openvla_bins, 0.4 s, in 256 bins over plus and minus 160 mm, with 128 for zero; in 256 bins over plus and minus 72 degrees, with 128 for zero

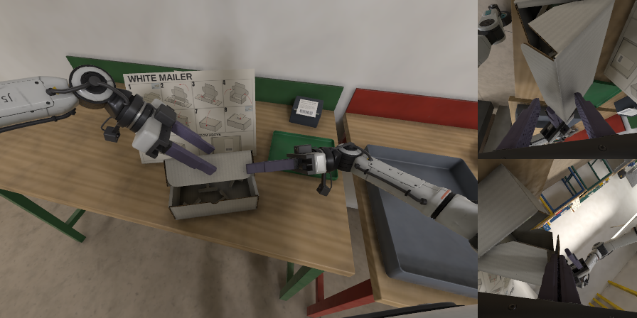R 30 24 503, -99 11 -10, 10 4 -99, 2. L -73 -1 487, 68 46 57, -15 -67 73, 64. Base. Head -8 48. Camera 554, 0 -67 -74

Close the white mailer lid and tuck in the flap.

128 124 119 102 131 126 1 128 128 128 128 128 128 128 128 128 128 128 128
